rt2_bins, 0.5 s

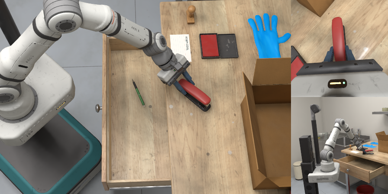R 493 465 207, 64 13 -75, 0 -99 -17, 35. Camera 838 -141 1566, -29 31 -90, 73 68 0

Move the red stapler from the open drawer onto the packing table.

0 128 129 127 128 128 129 209
